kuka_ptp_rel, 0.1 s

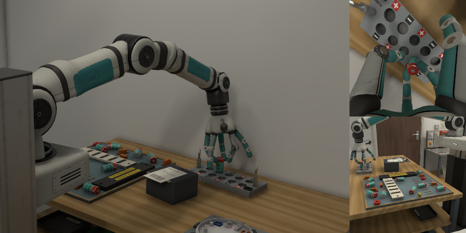R joints 14 68 46 -13 68 -73, 750 -229 77, -7 -20 -98, 43 88 -22, 36, tips 0 -22 144, 89 -29 145, 18 20 146, -19 22 146, -89 -29 145. Torso joints 739. Base. Camera -782 -792 644, 87 43 -26, 45 -89 4

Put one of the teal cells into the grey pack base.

PTP_REL {A1 -0.04, A2 0.24, A3 -0.24, A4 0.00, A5 0.01, A6 0.04}
GRIP(21.3)
